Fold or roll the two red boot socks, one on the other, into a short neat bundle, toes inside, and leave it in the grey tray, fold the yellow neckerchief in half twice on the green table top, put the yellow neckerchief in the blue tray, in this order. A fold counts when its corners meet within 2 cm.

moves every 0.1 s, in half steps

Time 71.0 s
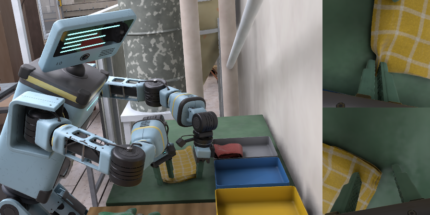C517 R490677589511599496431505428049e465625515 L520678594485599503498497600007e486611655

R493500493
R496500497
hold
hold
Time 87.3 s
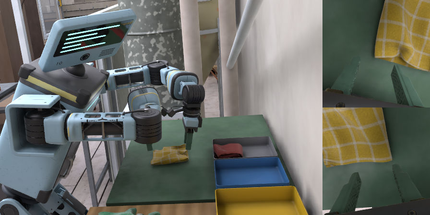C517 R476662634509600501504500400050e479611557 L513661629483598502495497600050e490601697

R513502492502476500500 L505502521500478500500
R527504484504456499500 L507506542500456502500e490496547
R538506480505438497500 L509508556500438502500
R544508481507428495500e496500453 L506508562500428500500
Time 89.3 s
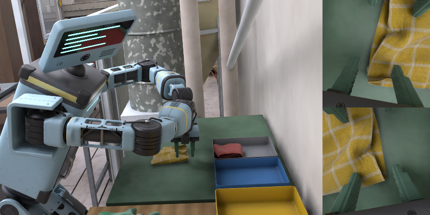C517 R510675633496598521600503501050e478619552 L511675655497598479400496499050e476604732

R499534504 L501534496
R498526502500500500484e498506502 L498526500500500500484
R492514501 L492514501
R484508499500500500468 L484512499500500500469
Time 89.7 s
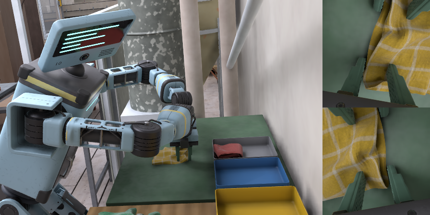C517 R509678633496598521600503501028e478620552 L509678655497598479400496499028e476606732

R484510499 L484512501
R484510497500500500490 L484512501500500500490
R480510497498500502491 L479512503500500500491
R480510497498500502494 L479512503500500500494e495496507
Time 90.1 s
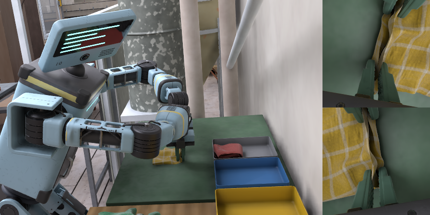C517 R505678633496598521600503501005e478621550 L506678655498598479400497499006e475606733

R486508498500500500495 L484510501
R492508499 L489510502
hold
R498506498498500502500
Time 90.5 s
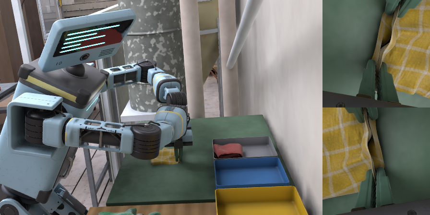C517 R504678633497598521600503501004e477621549 L505677655498598479400497499005e474605734

L495510503502500502490
hold
hold
hold
R490484498 L491486503
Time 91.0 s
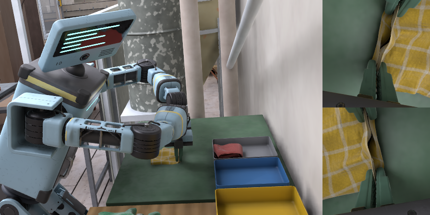C517 R504678633497598521600503501003e477621550 L504677655497598479400497499004e474605734

R484458499 L484460501
R482434499 L482434501
R480420499 L478422500
R482412499e505450493 L484412499e490458511
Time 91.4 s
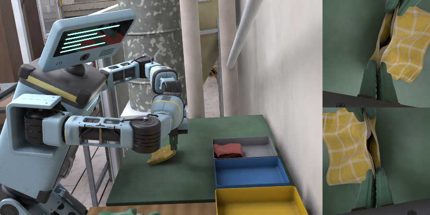C517 R499663633497598521600503501003e478615548 L500663655497598479400497499004e472600736

R488410496500502500500e505446495 L490408496500502500500e493454503
R500410486500504500500e502450490 L502410486e501458492
R510420473500504500500e497456479 L512420474500504498500e512464474
R521446447499504496500 L525446447501504496500e530470452
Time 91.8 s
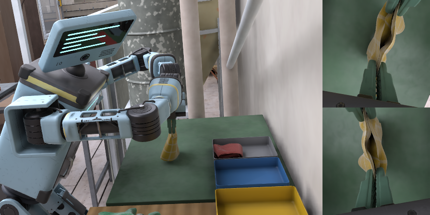C517 R500644629498598521600502498003e479604545 L501644651498598479400498501004e473591735

R529472424499502494500 L531472424501504494500e544482432
R532490414499502494500 L535490412499502494500e545490422
R531500410499502494500 L535500411499502494500e542494420
R531502412499502494500 L533500412499502492500e535494421
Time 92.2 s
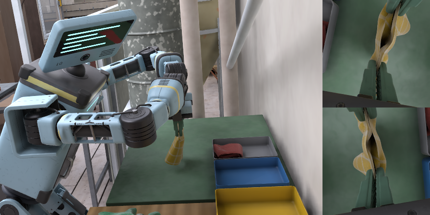C517 R507642610503598520600497497003e475602530 L508642632501598479400502503004e482588718

R531500412499502494500 L533500412499502492500e530490418
R531500412499504494500 L533502410499502492500
R531502412499504494500 L535502411499504492500
R531500410499502492500 L535500411499504492500
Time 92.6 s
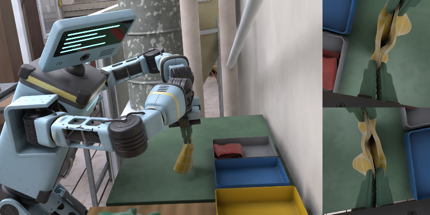C517 R514642590509598520600492495003e469603517 L516642612506598479400507505004e488587699

R531502412499502492500 L533500412497502491500
R528502419499502494500 L530502418497502491500e505500420
R526500427499502494500 L528502428499502492500
R522498439499502494500 L524498441
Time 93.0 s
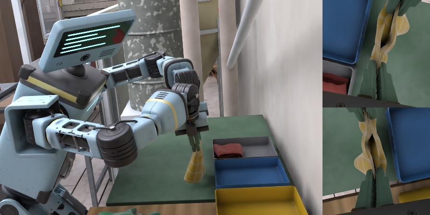C517 R520642573514597520599487493003e462604506 L522642595511597478401512507004e490588681

R518500452e480496476 L518500454499500496500
R510502475 L510500475
L505500493
R500500500
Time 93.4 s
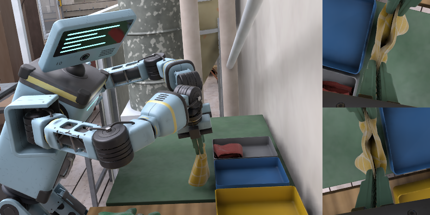C517 R521642568515597519599486493003e459604504 L524642590512597478401514507004e489589674

hold
hold
hold
hold
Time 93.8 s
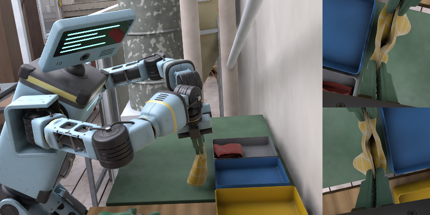C517 R521642568515597519599486493003e459604503 L524642590512597478401514507004e489589674

hold
hold
hold
hold
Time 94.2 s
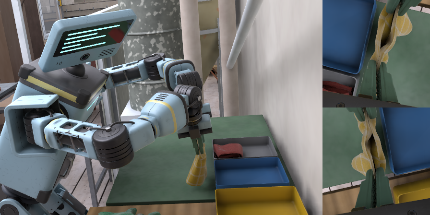C517 R521642568515597519599486493003e459604504 L524642590512597478401514507004e489589674

hold
hold
hold
hold
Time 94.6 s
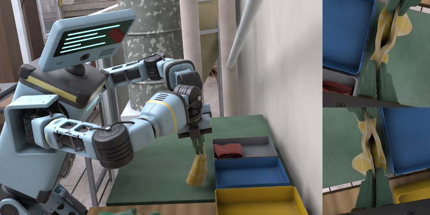C517 R521642568515597519599486493003e459604504 L524642590512597478401514507004e489589674

hold
hold
hold
hold
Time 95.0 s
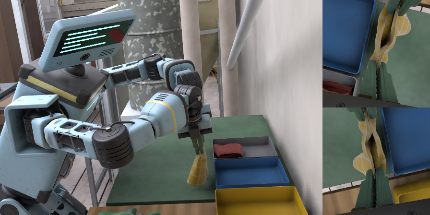C517 R521642568515597519599486493003e459604504 L524642590512597478401514507004e489589674

hold
hold
R523504506500502498500 L523504506501502496500
R549510512501502496500 L551510510
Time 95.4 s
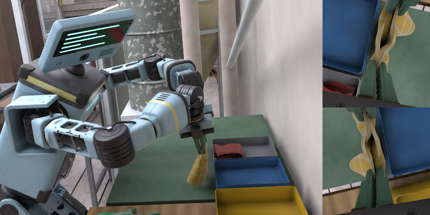C517 R525643569516597520599485492003e460604505 L527642591513597478401515508004e489589674

R565518513499500494500 L565518513501502496500
R569522509499500494500 L567520509499502494500
R566526505499502494500 L568524505499500492500
R563530498499502494500 L565530499499500492500
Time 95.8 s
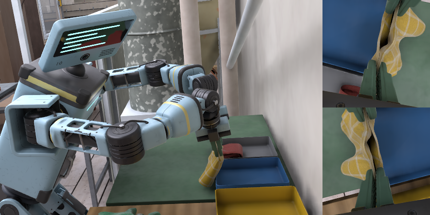C517 R539648570519596519598482492003e467606513 L542647592517596477402519508004e490594669

R563536496e520510536 L563536496499500492500e493524456
R561540496501500496500e520510538 L560538496500500490500
R558544495 L556542495500500486500
R554548495 L554546495499500482500
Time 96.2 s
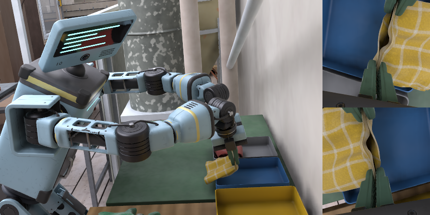C517 R552657569521596519598480492003e471609522 L555657591524594477404527508004e488601660

R549552496498500498500 L552546494498500477500
R549552496499500496500 L549544496498500475500
R547552496 L547544496499500471500
R545548495499500494500 L545540495497500469500
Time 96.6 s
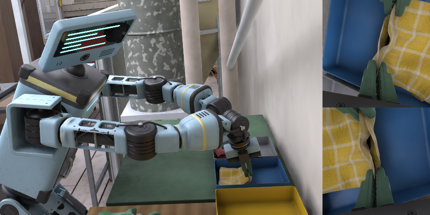C517 R562667569522596519597479492003e476614535 L565665591539589476410542508004e486608655

R539544496500502490500 L539534496496500473500
R529536497498502488500 L529528499497500479500
R517520497 L514516498498500488500
hold
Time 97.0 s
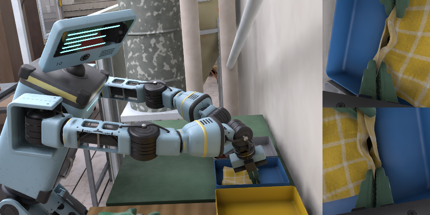C517 R568675568528594518596473492003e477617542 L571671590553581474417556507004e486613655

hold
hold
R501502496500496498500 L498500498500494498500
R503502492501490496500 L497502493500490498500
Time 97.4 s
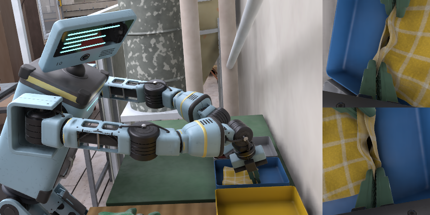C517 R568675568529594519596472494003e477618542 L571671590554581476418556505004e486613655

R504502490499488496500 L495502491500488500500
R506502491499490496511 L497500493500488500510
R509500495499494494500 L503496496501494496500
R510496500499498492523 L508494499501498494517
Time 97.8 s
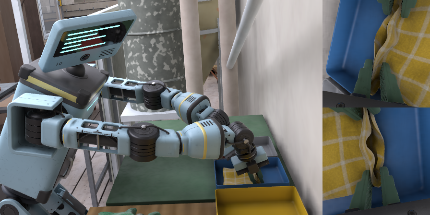C517 R570675566532593520595468501021e477618541 L571671589556580479418558500021e485613652

R512494502499500494500 L510492500499500494500
R514490500499500494500 L511488498499500494500
R514474500501500494500 L512472500499500494500
R512456498501500496500 L510456500
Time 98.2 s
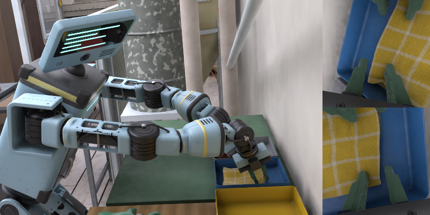C517 R573670566536591520593464500028e477617541 L573666589560577479421561499028e485612652

R504438501 L504440501e507460507
R489428502500500502500 L492428501502500502500
R469420501501500508500e493456458 L470420507503502509500
R449422504500502512500 L449424514504506513500
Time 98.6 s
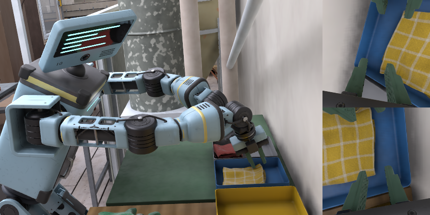C517 R569654566533592520594466500028e477609536 L569651589557580479419558501028e487601657

R429442502498506514500 L434446532510514514500
R416468502496510512500 L424474544515524517500e511448583
R413486500494512509500 L420490552520528515500
R415494500494510509500 L422498554520530515500
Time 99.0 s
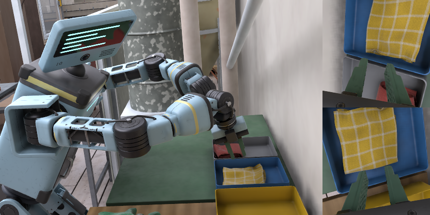C517 R551647567528595514596473494028e471605521 L553645599545587481415548522028e489589673

R415496500494510511500 L422502554520530515500
R417496500494512509500e475488457 L424500554520530515500e496476560
R417494500494512509500e474486461 L422500552518530515500e493476556
R417494500494512509500e475490466 L422500552518530515500
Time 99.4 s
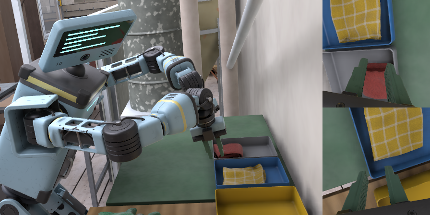C517 R533646567523597508597478486028e465603511 L536644610532594485419535546028e489584688

R417496500494512509500e480492472 L424500554520530513500
R417496500494512509500 L426500555520528513500
R417494500494510509500 L424500554520528515500
R421492501494510509500 L426498553518528515500
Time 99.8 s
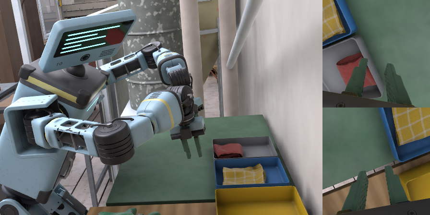C517 R515645567518598502596483479028e460602504 L520644622520598493428520567028e487581698

R431496501494510509500 L438498546516524513500e489484533
R443498499495508507500 L449498538513520510500
R468498499 L470500521507512505500
R490500500 L491502507504504503500
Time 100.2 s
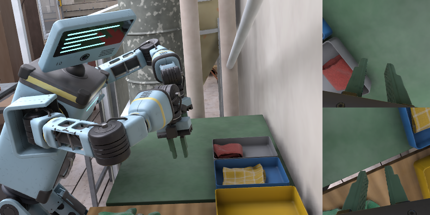C517 R505644567515599499596486475028e458601502 L510644629515599498436511576028e485578704

hold
hold
hold
hold
R523504510504522499509
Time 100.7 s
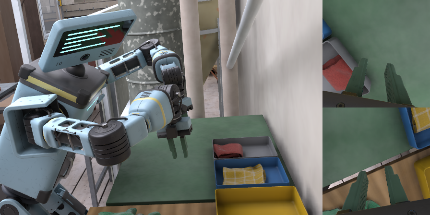C517 R505644567514599499596486475028e458601502 L511644629514599499436510576028e485578703

R546508518509544497521
R561510524511558496500e525500531
R565510525513564494513 L500500500
R565508525513566492500
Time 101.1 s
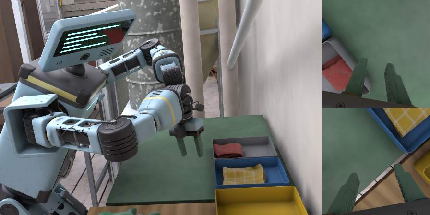C517 R517646571517598501577487438059e463601508 L511644629514599499436510576028e485578703

R565510523513566492511
R565508523511566492500
R567510523511566492513
R573514524514566490500
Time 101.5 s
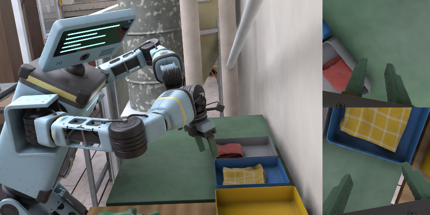C517 R532648576523597500537491407083e469604518 L511644629514599499436510576028e485578703

R581518524514562488511e526508553
R590524519512552486500e527510559
R597530514509540483508e528512565
R598536510505524481500
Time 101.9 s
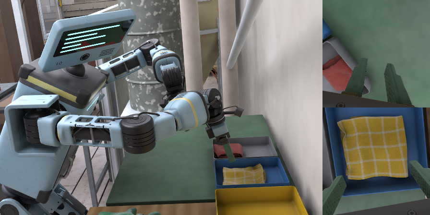C517 R551653581532595498497499400102e475607531 L511644629514599499436510576028e485578703

R594538505502512478505
R585536500499504480500
R573532500497500481503
R561526500497498483500
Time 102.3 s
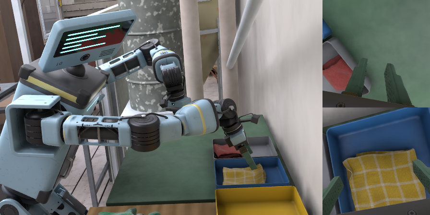C517 R569661581545589496491500400110e478612544 L511644629514599499436510576028e485578703

R549520500498498488500
R529512499
hold
hold
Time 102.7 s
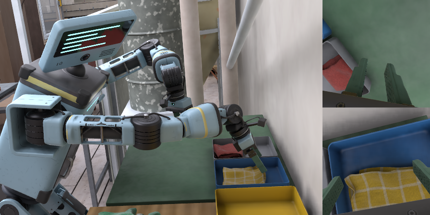C517 R576664582549587496491500400110e479613551 L511644629514599499436510576028e485578703

hold
R502518502500500498500
R505536505501500496500
R503546505
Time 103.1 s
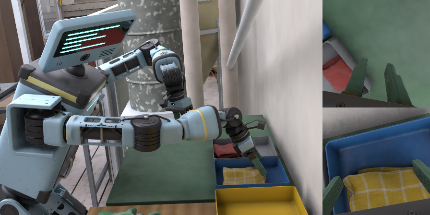C517 R577667582551586496491500400110e479616552 L511644629514599499436510576028e485579703

R501546504
R501540504
R500530502498500498490
R501516496498500498490
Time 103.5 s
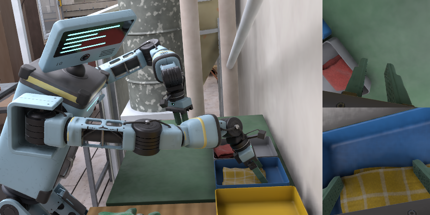C517 R577675583552585495491500400109e478620554 L511644629514599499436510576028e485578703

R499510492500500502490
R497510491502500502493
R498510489502500500490
R498510489502500502492
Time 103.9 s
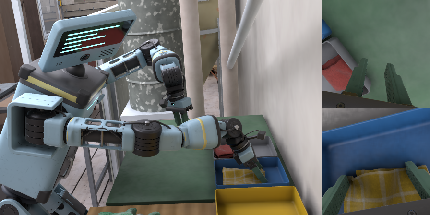C517 R577675581552585495492499400089e478620553 L510644629514599499436510576028e485579703

R498508489
R497494493e502490490
R497478495502500502504e502480486
R490456500501500506500
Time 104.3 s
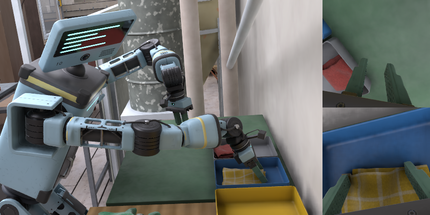C517 R576673580551586495492499400089e478618551 L511644629514599499436510576028e485578703

R479446503502500512506
R458456507503500521500
R441470511503500531506
R433484511502500535500
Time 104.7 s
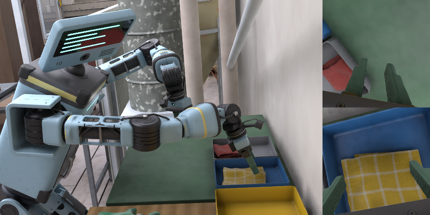C517 R568664581537593497491500400101e479612548 L511644629514599499436510576028e485578703

R431492513502500535505
R429504511504500535500
R431510511504500535504
R438514510503500533500
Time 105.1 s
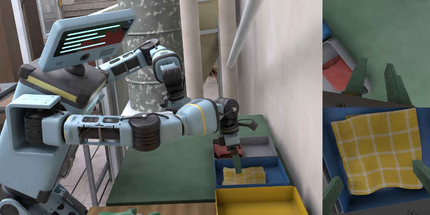C517 R553664583513599499491500400110e478612546 L511644629514599499436510576028e485578703

R450514510502500527500e499500504
R471508505502500514500
hold
R498500500500500502500
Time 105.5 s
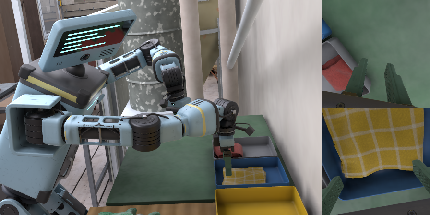C517 R546666585500600500491500400110e478612546 L511644629514599499436510576028e485578703

hold
hold
R502516502
R504534503
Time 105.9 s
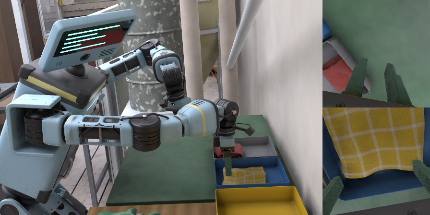C517 R546667585500600500491500400110e479613547 L511644629514599499436510576028e485578703

R503542505
R501540504
R500536500
R502528500500500498492
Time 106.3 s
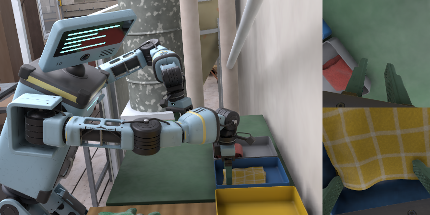C517 R546676585500600500491500400110e478617550 L511644629514599499436510576028e485578703

R501516504
R501512506500500500490
R501510508
R501510508502500500494
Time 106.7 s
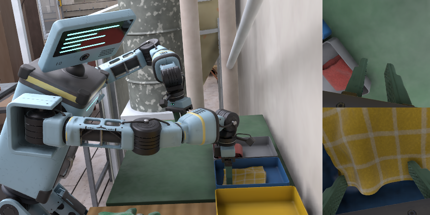C517 R547677586500600499491499400096e478618551 L510644629514599499436510576028e485578703

R501510508
R499508508
R499494506
R499478504
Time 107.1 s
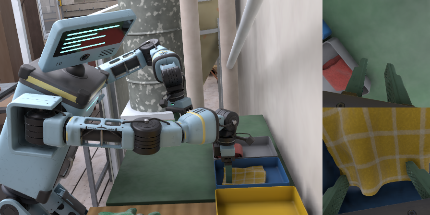C517 R547676588500600499491499400090e478617552 L510644629514599499436510576028e485578703

R498456498
R495442495502500500503
R495442493
R495452495
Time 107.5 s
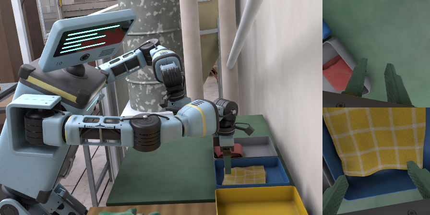C517 R546665587500600500491500400093e479613548 L510644629514599499436510576028e485578703

R497472495
R498490498
hold
hold
